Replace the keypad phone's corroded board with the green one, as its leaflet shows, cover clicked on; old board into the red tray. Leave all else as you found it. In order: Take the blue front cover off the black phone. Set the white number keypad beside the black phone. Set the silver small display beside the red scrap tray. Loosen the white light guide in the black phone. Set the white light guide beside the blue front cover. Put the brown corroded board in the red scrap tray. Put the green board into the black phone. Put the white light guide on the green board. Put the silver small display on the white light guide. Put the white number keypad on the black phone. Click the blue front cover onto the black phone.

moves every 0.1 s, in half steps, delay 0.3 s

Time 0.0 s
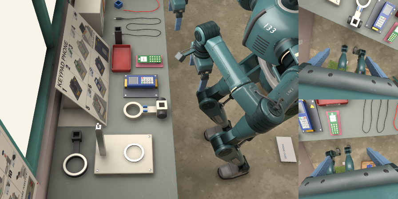C556 R536747522501600500480500598110e559703593 L552739438500600499481501598110e590700376

hold
B502502500
B509508500
B517516500
B525524500
B530529500
B534532500
B534532500
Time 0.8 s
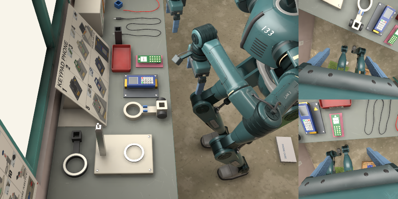C556 R531747515501600500480500598110e554703586 L547739431500600499481501598110e585700369

B532530500
B527526499
B522520499
B514513500
B506505500
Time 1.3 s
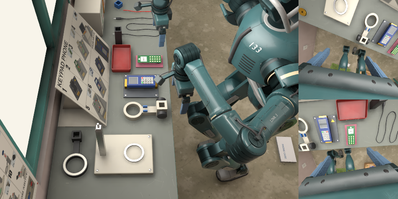C556 R517747496501600500480500598110e540703566 L533739411500600500481500598110e571700350

hold
hold
hold
hold
hold
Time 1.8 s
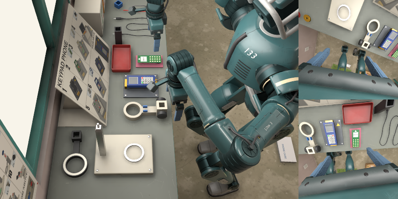C556 R514747492501600500481500598110e537703563 L530738408500600499481501598110e568700346

hold
R494514489500502500460
R488528474500504500500
R481546460500508500500
R477558450500510500500
R472564445499510502500
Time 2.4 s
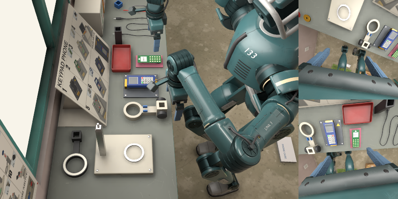C556 R513749490501600500482500598104e535704560 L530739408500600499481501598110e568700346

R471566443499510502500
R473566444499512502500
R474564446499512502500
R479550455499508502500
R486536469499506502500
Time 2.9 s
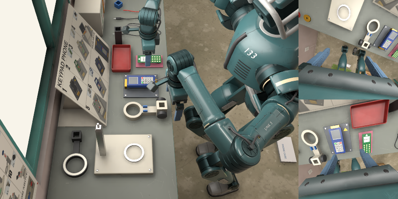C556 R507765477501600500491500600070e526710547 L530739408500600499481501598110e568700346

R492518483e494502484
hold
hold
R501500503
R499502502500500500496
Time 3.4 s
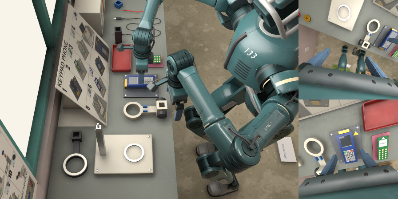C556 R503775468500600500497500600070e523713540 L530739408500600499481501598110e568700346

R501514503
R502530501501498498500
R502540501
R502544501
R501538503
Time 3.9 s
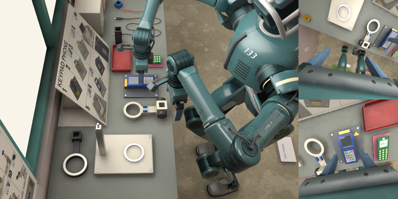C556 R503777468500600500497500600066e523714540 L530739408500600499481501598110e568700346

R500526500
R500514500
hold
hold
R500500500500500500460
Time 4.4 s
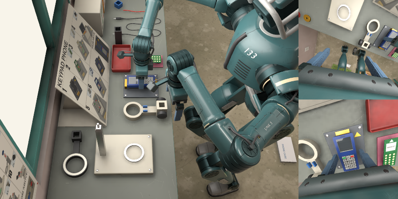C556 R503786468501600500496500600066e523718540 L530739408500600499481501598110e568700346

R500500500500500500460
R500500500500500500460
R500500500500500500460
R499500502500500500490
R499500502500500500490
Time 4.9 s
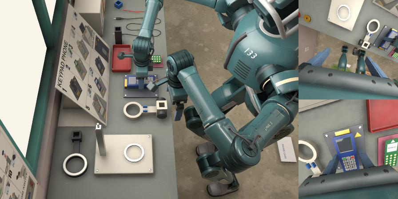C556 R503787468500600500496500600053e523718540 L530739408500600499481501598110e568700346

R499498502500500500490
R499492502
R499486502
R499482502
R499476502
R502472501
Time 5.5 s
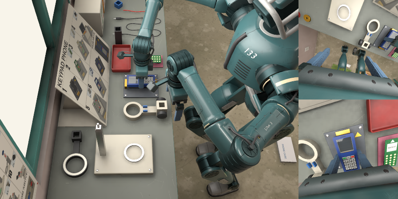C556 R503785468500600500496500600052e523718540 L530739408500600499481501598110e568700346

R503472499
R500482500
hold
hold
hold
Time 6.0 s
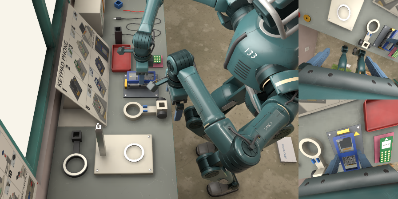C556 R503779469500600500496500600052e523715540 L530739408500600499481501598110e568700346

R504484511
R507470528
R513474557
R520490586
R523498599e549494589
R525500599
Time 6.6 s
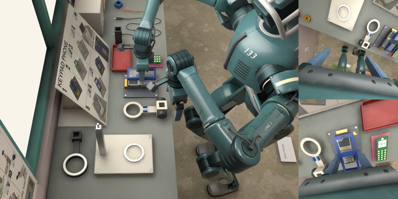C556 R504775473500600500496500600052e526713547 L530739408500600499481501598110e568700346

R525500599
R524500601
R524500601
R523502599
R523506599
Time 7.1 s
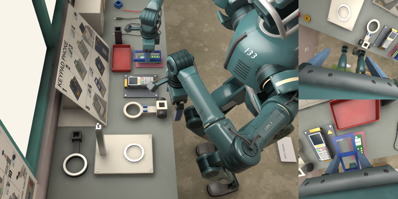C556 R510774499500600500496500600052e542714570 L530739408500600499481500598110e568700346

R523516594
R516544571
R509570542
R503574517
R500564504
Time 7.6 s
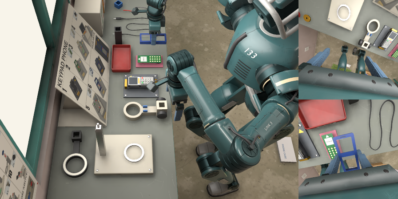C556 R516777524500600499496501600052e563717585 L530739408500600499481501598110e568700346

R500544500
R500524500500500500500
R500510500
hold
hold
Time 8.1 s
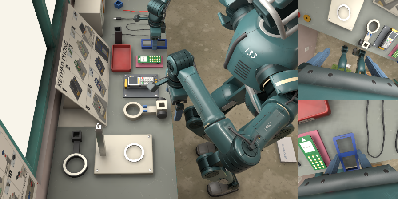C556 R517793528500600500496500600052e563720585 L530739408500600499481501598110e568700346

R500502500500500500511
hold
hold
hold
R501488498
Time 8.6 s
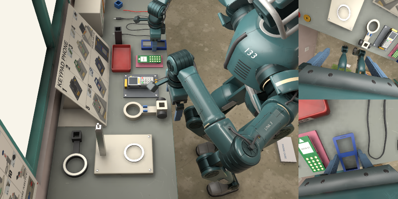C556 R517794528500600500496500600063e562720585 L530739408500600499481501598110e568700346

R501466498
R499438497
R498412490
R497418468e476476489 Le499500502
R492450432
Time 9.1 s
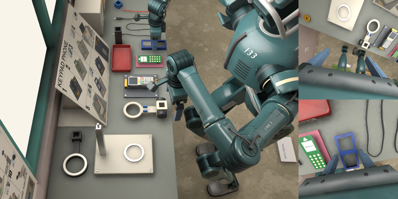C556 R517787528500600500496500600063e563719585 L530739408500600499481501598110e568700346

R486476406501500498491
R487494395
R486498392
R486500392
R486500392e426490417
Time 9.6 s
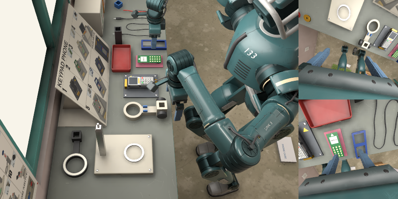C556 R515774509501600501496500600054e548715576 L530739408500600499481501598110e568700346

R488500393e434490414
R486504397e443496414
R486512397e450498409
R490528416e464512426
R493546448e479524455
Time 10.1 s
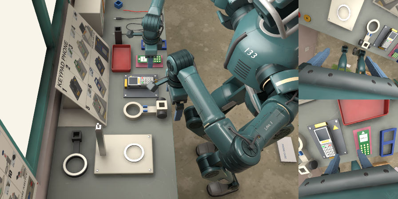C556 R511775481501600501496499600054e529713553 L530738408500600499481501598110e568700346

R497550479e491522481
R498538495
R498518499499500502500
hold
hold
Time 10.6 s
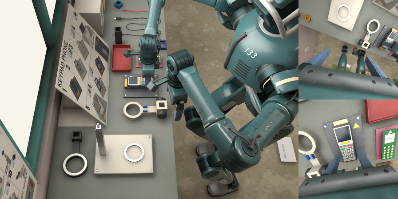C556 R509785468501600501496500600054e523717541 L530739408500600499481501598110e568701346

hold
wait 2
R501500503500500500495
hold
R500500500500500500495
R501500498500500500495
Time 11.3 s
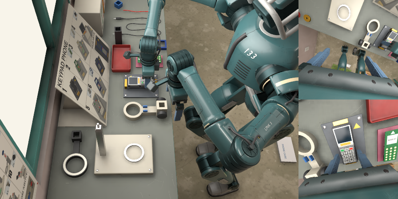C556 R509785468500600500496500600054e523717541 L530739408500600499481501598110e568701346

R500500500500500500495
R500500500500500500495
hold
hold
R500498500500500500495
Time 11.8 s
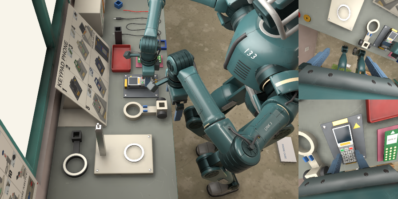C556 R509785469500600500496500600043e523717541 L530739408500600499481501598110e568701346

R500492500
R496482498
R481474485
R461470469
R442482454
R427498444
R420506439
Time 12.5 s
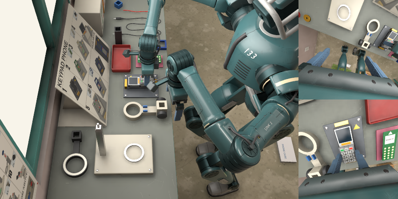C556 R507781466501600500496500600042e522715538 L530739408500600499481501598110e568701346

R421508437
R424520441
R431538448
R454554466
R477562483
